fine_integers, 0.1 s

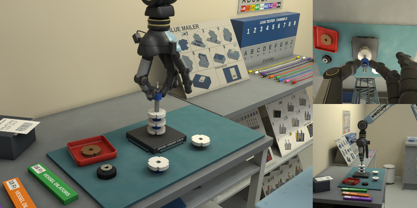R 637 38 165, 0 0 -100, -1 -100 0, 20, tips 0 -23 175, 30 96 176, 0 20 178, -30 94 176. Camera -60 639 505, 70 -60 -38, -65 -76 2
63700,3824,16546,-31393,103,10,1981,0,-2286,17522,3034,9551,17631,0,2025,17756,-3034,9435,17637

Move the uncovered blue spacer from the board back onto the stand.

63712,3832,14032,-31395,108,-14,527,0,-1230,17155,3034,9511,17649,0,426,17199,-3034,9395,17655
